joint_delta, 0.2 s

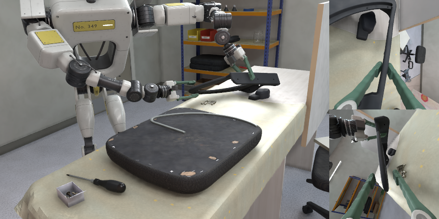R joints 83 -22 -107 55 9 16 116, 380 455 90, -12 99 -8, 57 0 -82, 55. L joints 137 85 -112 108 -74 -35 47, 513 708 151, 35 47 -81, 79 33 53, 13. Torso joints 413. Camera 1885 -187 580, -90 28 -34, 31 95 -4

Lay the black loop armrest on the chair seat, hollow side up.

R500501500503500498499460 L502499502499496505502487
